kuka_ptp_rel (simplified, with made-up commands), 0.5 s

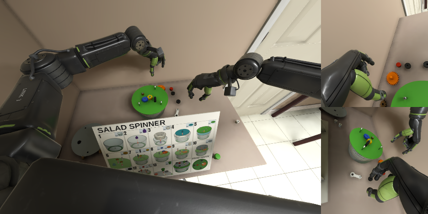R joints 96 49 -103 109 99 -44 -13, 454 -103 183, 0 0 -100, 36 93 0, 26, tips 15 26 124, 24 67 126, 7 67 126, -10 40 66, -21 39 59. L joints 83 33 -83 81 71 -57 23, 612 103 186, -1 -2 -100, -87 48 0, 51, tips 15 -2 124, 15 -92 126, 6 -44 74, -10 -40 66, -21 -39 59. Torso joints 449. Base. Head 9 56. Camera 95 10 605, 55 8 -83, 15 -99 0

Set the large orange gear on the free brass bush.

R: PTP_REL {A1 0.03, A2 0.02, A3 -0.01, A4 0.07, A5 -0.04, A6 0.00, A7 0.06}
R: GRIP(25.9)
L: PTP_REL {A1 -4.65, A2 -6.18, A3 1.09, A4 -13.54, A5 5.36, A6 5.04, A7 -18.11}
